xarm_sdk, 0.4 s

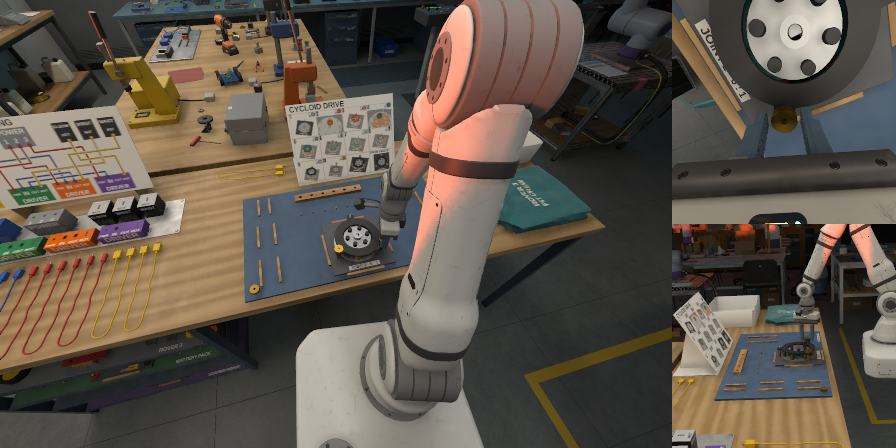R 418 -54 75, 0 0 -100, 98 -19 0, 35. Base. Head -6 52. Camera -2 142 708, 61 -7 -79, -11 -99 0
arm.set_servo_cartesian([417.8, -54.4, 74.7, 180.0, 0.0, 79.0])
arm.set_gripper_position(268)
base.move(0.0, 0.0, 0.0)
head.move(-6.4, 51.9)

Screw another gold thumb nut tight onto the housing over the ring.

arm.set_servo_cartesian([417.9, -55.3, 74.8, 180.0, -0.1, 117.0])
base.move(-0.1, 0.0, 0.0)
